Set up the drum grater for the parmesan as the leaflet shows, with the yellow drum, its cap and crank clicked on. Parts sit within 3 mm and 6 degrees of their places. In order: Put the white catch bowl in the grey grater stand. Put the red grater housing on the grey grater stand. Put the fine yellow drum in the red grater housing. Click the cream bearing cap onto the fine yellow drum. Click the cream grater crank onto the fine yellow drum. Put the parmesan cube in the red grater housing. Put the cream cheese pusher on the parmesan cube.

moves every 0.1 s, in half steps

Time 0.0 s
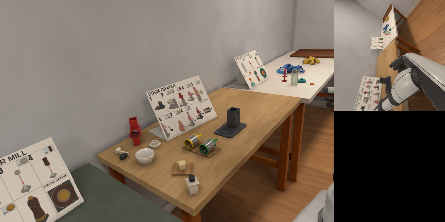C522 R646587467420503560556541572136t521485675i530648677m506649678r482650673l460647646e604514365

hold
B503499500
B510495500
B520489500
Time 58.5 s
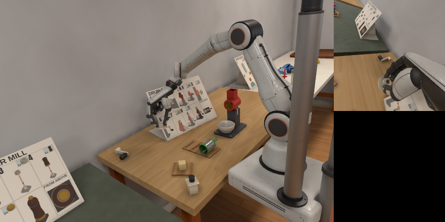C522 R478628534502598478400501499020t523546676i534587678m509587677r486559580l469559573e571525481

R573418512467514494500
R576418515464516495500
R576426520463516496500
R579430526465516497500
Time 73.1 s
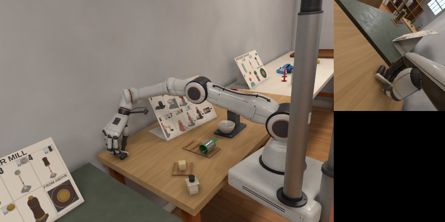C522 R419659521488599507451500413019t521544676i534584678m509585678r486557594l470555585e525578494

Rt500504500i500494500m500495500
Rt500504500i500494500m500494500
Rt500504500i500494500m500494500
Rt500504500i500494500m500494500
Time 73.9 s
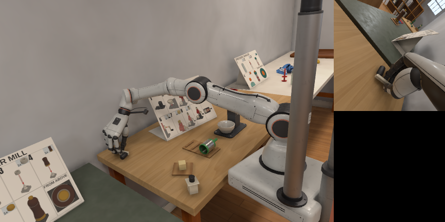C522 R419659521488599507451500413004t521551676i533576678m508576678r486558591l470556582e525578494

Rt507546478i495476489m499478488r500500496l501501496
Rr500500496
R503494499i498474488m500478488r500500496l501501497
R503472499t507545478r500501496l500501497
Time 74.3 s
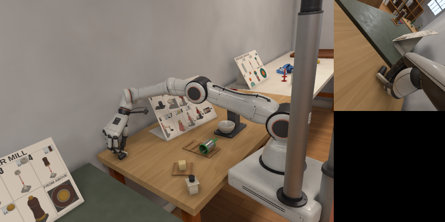C522 R419659521488599507451500413003t520552676i530577678m506575677r486557586l470557578e525578494

R507446499500502500500
R518424500500510496500r499501496l500501497
R529416502499516488500
R542414506500522482500i494476489r499501497l500501497
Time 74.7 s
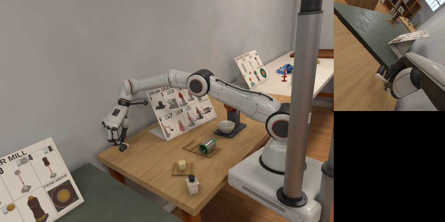C522 R422644522492599508445502416003t521552676i534576678m509576678r486558582l469558575e528568492

R553420510501528478500
R560424514501532478500r500502498l500501498
R562430520501532478500i496474488
R564438525501530478500
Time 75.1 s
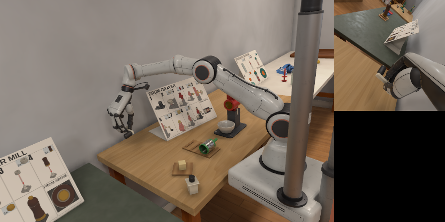C522 R433630524507599509431511429003t521552676i531577678m509575678r486560580l469559572e535555489

R569442528501532478500
R571444529500532479500t506546478i489481491m498476486r500501499
R571448533501532480500
R575454538502532479500
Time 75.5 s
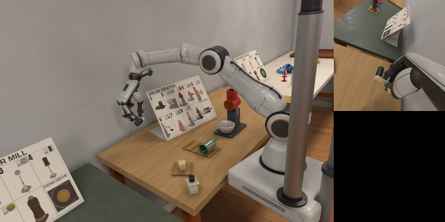C522 R450617531525597505417524449003t519552676i536574678m507577679r486561579l469560572e543546488

R575458538502532479500t509545478i492478489
R578460541503534481500
R578462541503534481500
R579466542503532481500i502473488m500479488
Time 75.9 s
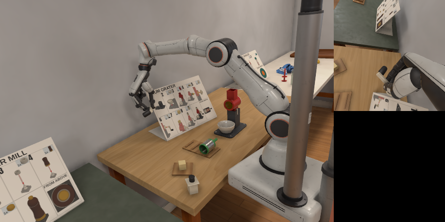C522 R467608539538592499411536472002t522552676i524577678m507574677r486561579l469560572e550539488

R578472541503532481500
R578474544505534482500t504544478m500481488
R579476547505534482500t501545478i495475488m498480487
R579480547505532482500i494477489m498479487
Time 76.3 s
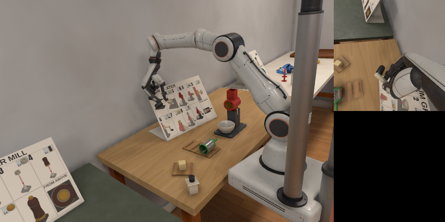C522 R484602548548587490412547496003t525551676i535576678m506574677r486561579l469560572e556535489

R579484547507532483500
R578484544508534486500
R582486546508534486500t498546478i491479490
R580488545508534486500
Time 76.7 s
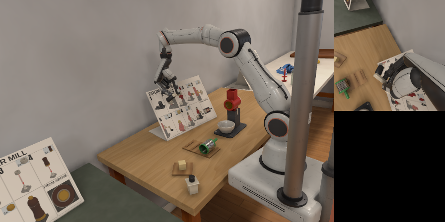C522 R501599558553583481419556520003t526551676i536575678m511576677r486561579l469560572e563532490

R578492544508534486500
R578494544508532484500i495476489m496480488
R578496544510532485500
R577500543511534488500
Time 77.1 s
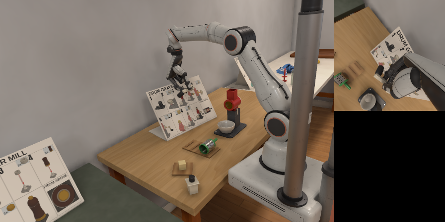C522 R516597566555579473432561540003t524551676i536575678m512576677r486561579l469560572e567531491

R578500541511534488500i491481491m495478487
R576502541511532488500i490483492m494477487
R574502540513532489500
R575506538513532489500i492480491
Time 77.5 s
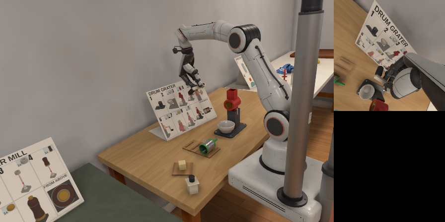C522 R532598574553577465450562561003t522551676i535574678m510577678r486561579l469560572e572529492

R572508536513532489500
R572510536515532490500
R571510533515532490500
R570512530515532490500
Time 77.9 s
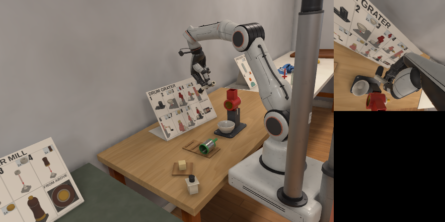C522 R550600583548577459475557578003t521551676i534575678m512577677r486561579l469560572e576529493

R568514530516532491500
R566514526518532492500
R566516524519530490500
R565518523519530490500
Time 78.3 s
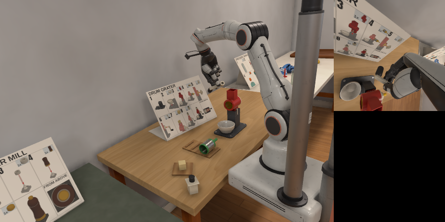C522 R564604589543579457499548588003t521551676i534575678m512577677r486561579l469560572e580528492

R559522520518530492500
R560522516520530492500t504545478i495479490m495477487
R559524513521530491500
R555524511523530492500
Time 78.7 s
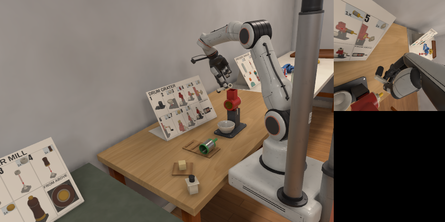C522 R577609593537583459523535591003t521551676i536574678m509577678r486561579l469560572e583527492

R552526509522528493500t505546478i493481491
R551528507522528493500
R548530503523528492500
R546532499524528493500
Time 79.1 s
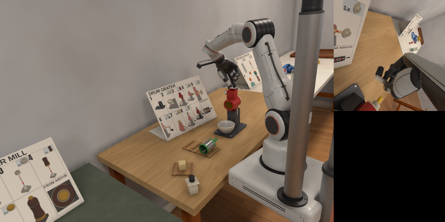C522 R588616595533588465545518588003t520551676i536574678m508577678r486561579l469560572e585526491

R543532496524526493500
R537532490523524494500
R526530485522522493500
R507522474516516495500
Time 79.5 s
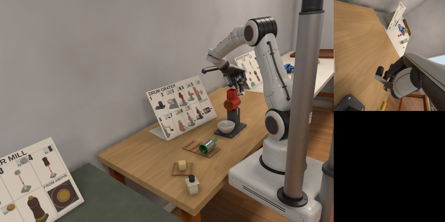C522 R596623594531592475561501579003t520551676i536574678m508577678r486561579l469560572e586524488

R486510467508508498500t507546478i492480491
R485502476503504499500
hold
R501498498498500499500t507545478i495476488
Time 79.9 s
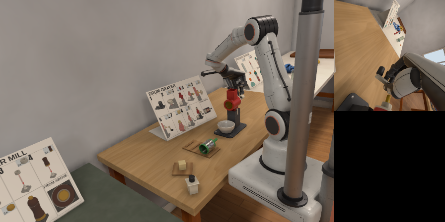C522 R594625590531592477565497576003t520552676i532576678m508576677r486561579l469560572e585523486

hold
R499498497
R499498497501500498500
R498500495504498497500
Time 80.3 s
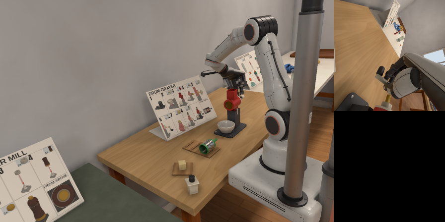C522 R593625590532592477565497576003t520552676i533576678m508576677r486561579l469560572e585523486

R497500494505498496500
R496498495506498494500
R496498495505498496500
R496498495505498496500
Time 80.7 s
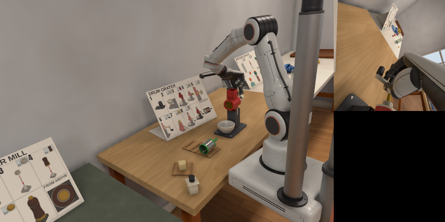C522 R593625589535592481563492577003t520552676i533576678m508576677r486561579l469560572e584523485

R495498493
R492500489501498498500
R490498488
R491498486
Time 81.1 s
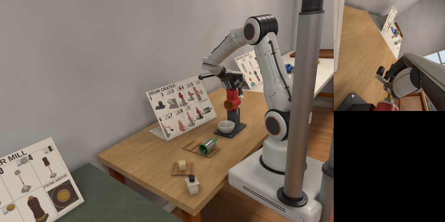C522 R591625588537591483562490578003t520552676i533576678m508576677r486561579l469560572e584522483

R491498486
R490498485
R489498487
R489498487
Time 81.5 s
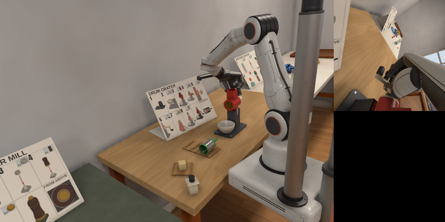C522 R589625585537591483562489578003t521552676i533576678m508576677r486561579l469560572e584522482

R491500486
R491500486
R491502486
hold
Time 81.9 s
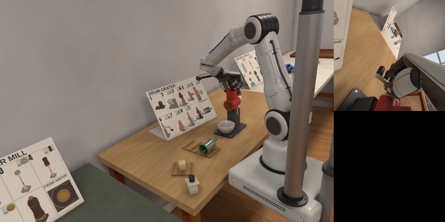C522 R588624584538591483562489578003t521553675i534577679m508577678r486561579l469560572e583521481

Rt506543480i494473488
hold
R496504491
R500504496
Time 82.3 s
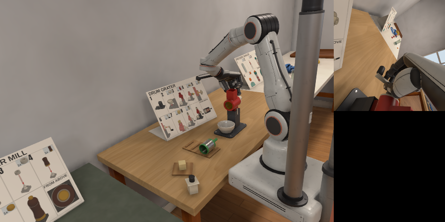C522 R588624584538591483562489578003t521553676i533578679m508578678r486561579l469560572e583521481

R504502497
R508500502
R509498505500500500500
R507498504
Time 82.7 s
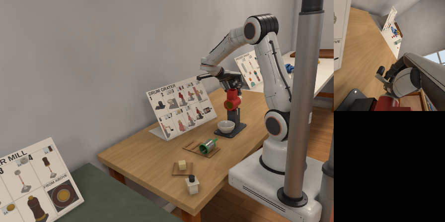C522 R589624585537591483562489578003t521552676i533577679m508577678r486561579l469560572e583522481

hold
hold
R499498497t504534486i496480491m499483491
R497496494t501512496i499493497m500494497
R497496494t500499500i500501500m501500500
